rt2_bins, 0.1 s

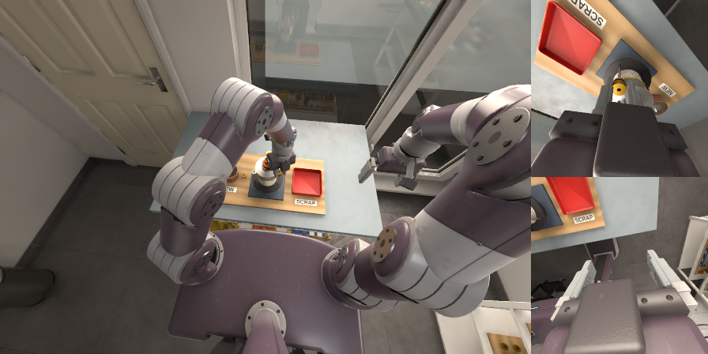R 331 -296 363, 0 0 -100, 0 -100 0, 94. L 422 0 195, 1 0 -100, -46 89 -1, 24. Base. Head 7 60. Camera 8 6 879, 49 6 -87, 12 -99 0

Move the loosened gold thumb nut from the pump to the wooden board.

0 128 128 128 128 128 128 0 128 128 128 128 128 173 254 128 128 128 128 128
